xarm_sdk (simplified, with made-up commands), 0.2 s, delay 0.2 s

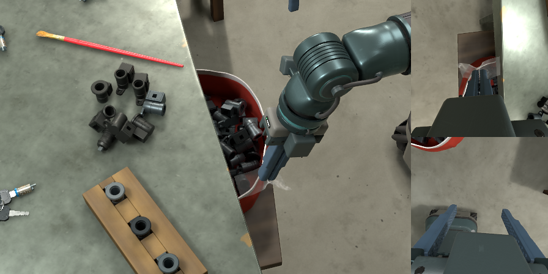R 641 -222 768, 0 0 -100, 0 -100 0, 80. L 822 131 777, 28 -3 -96, 95 -13 28, 1. Camera 1050 599 1671, -15 -53 -84, -94 35 -5
right.set_servo_cartesian([641.5, -221.7, 768.2, -180.0, 0.1, 0.0])
right.set_gripper_position(850)
left.set_servo_cartesian([822.4, 130.9, 777.5, 163.8, -0.3, 82.1])
left.set_gripper_position(16)

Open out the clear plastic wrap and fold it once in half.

right.set_servo_cartesian([641.7, -221.6, 768.3, -180.0, 0.1, 0.0])
left.set_servo_cartesian([817.1, 132.7, 777.6, 163.9, -0.3, 83.0])
left.set_gripper_position(31)
